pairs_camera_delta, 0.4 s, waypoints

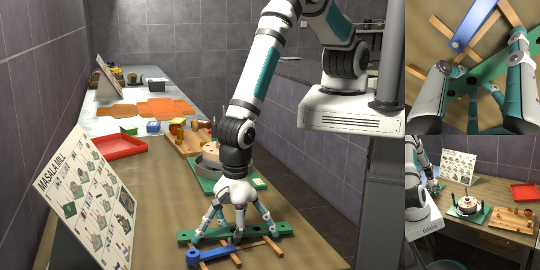R 78 234 935, 1 95 30, -14 -30 94, 38, tips 0 -28 146, 100 -32 140, 15 22 146, -15 22 146, -94 -30 143. Base. Camera 1375, -1 -95 -30

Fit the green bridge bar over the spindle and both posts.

position x=-1 y=-30 z=-1 rotation rx=+0.1 ry=-1.9 rz=-0.7 grip=-15 thumb thumb_x=+0 thumb_y=+27 thumb_z=-15 index index_x=+0 index_y=+0 index_z=+1 middle middle_x=-7 middle_y=-22 middle_z=-11 ring ring_x=+7 ring_y=-23 ring_z=-12 little little_x=+4 little_y=+2 little_z=+2
